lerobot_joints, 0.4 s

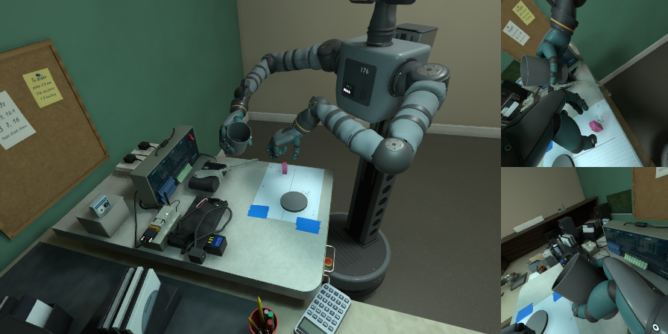R joints 64 64 -76 104 -82 21 -135, 499 -102 973, 0 84 -55, 100 0 0, 49, tips 16 13 123, 21 79 125, 4 75 125, -13 76 121, -27 88 109. L joints 74 28 -86 125 46 -74 56, 364 -41 911, 0 0 -100, -74 67 0, 49, tips 15 -15 124, 23 -79 126, 6 -79 125, -10 -40 66, -22 -39 60. Torso joints 716. Camera 774 586 1455, -32 -72 -61, -88 46 -8
{"right_j1.pos": 63.9, "right_j2.pos": 64.0, "right_j3.pos": -75.8, "right_j4.pos": 104.4, "right_j5.pos": -82.2, "right_j6.pos": 21.1, "right_j7.pos": -134.8, "right_grip.pos": 51, "right_thumb_x.pos": 15.7, "right_thumb_y.pos": 13.4, "right_thumb_z.pos": 123.4, "right_index_x.pos": 21.0, "right_index_y.pos": 79.1, "right_index_z.pos": 124.7, "right_middle_x.pos": 3.6, "right_middle_y.pos": 75.5, "right_middle_z.pos": 125.3, "right_ring_x.pos": -12.6, "right_ring_y.pos": 76.5, "right_ring_z.pos": 121.5, "right_little_x.pos": -27.1, "right_little_y.pos": 87.7, "right_little_z.pos": 108.6, "left_j1.pos": 73.6, "left_j2.pos": 28.3, "left_j3.pos": -85.5, "left_j4.pos": 125.0, "left_j5.pos": 45.9, "left_j6.pos": -73.6, "left_j7.pos": 56.1, "left_grip.pos": 51, "left_thumb_x.pos": 15.1, "left_thumb_y.pos": -14.8, "left_thumb_z.pos": 124.5, "left_index_x.pos": 23.5, "left_index_y.pos": -79.1, "left_index_z.pos": 125.6, "left_middle_x.pos": 6.3, "left_middle_y.pos": -79.1, "left_middle_z.pos": 125.2, "left_ring_x.pos": -10.1, "left_ring_y.pos": -40.5, "left_ring_z.pos": 66.2, "left_little_x.pos": -21.7, "left_little_y.pos": -38.9, "left_little_z.pos": 59.9, "t1.pos": 716.3}

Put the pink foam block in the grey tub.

{"right_j1.pos": 63.9, "right_j2.pos": 64.0, "right_j3.pos": -75.8, "right_j4.pos": 104.4, "right_j5.pos": -82.3, "right_j6.pos": 21.1, "right_j7.pos": -134.8, "right_grip.pos": 35, "right_thumb_x.pos": 16.9, "right_thumb_y.pos": 42.5, "right_thumb_z.pos": 118.3, "right_index_x.pos": 21.6, "right_index_y.pos": 63.9, "right_index_z.pos": 123.5, "right_middle_x.pos": 4.5, "right_middle_y.pos": 65.7, "right_middle_z.pos": 122.9, "right_ring_x.pos": -12.2, "right_ring_y.pos": 68.9, "right_ring_z.pos": 119.8, "right_little_x.pos": -26.9, "right_little_y.pos": 87.4, "right_little_z.pos": 108.6, "left_j1.pos": 71.2, "left_j2.pos": 28.6, "left_j3.pos": -87.0, "left_j4.pos": 124.1, "left_j5.pos": 42.8, "left_j6.pos": -72.0, "left_j7.pos": 56.0, "left_grip.pos": 37, "left_thumb_x.pos": 15.1, "left_thumb_y.pos": -23.8, "left_thumb_z.pos": 124.5, "left_index_x.pos": 23.5, "left_index_y.pos": -70.1, "left_index_z.pos": 125.6, "left_middle_x.pos": 6.3, "left_middle_y.pos": -71.1, "left_middle_z.pos": 125.2, "left_ring_x.pos": -10.1, "left_ring_y.pos": -40.5, "left_ring_z.pos": 66.7, "left_little_x.pos": -21.5, "left_little_y.pos": -38.9, "left_little_z.pos": 60.0, "t1.pos": 716.3}
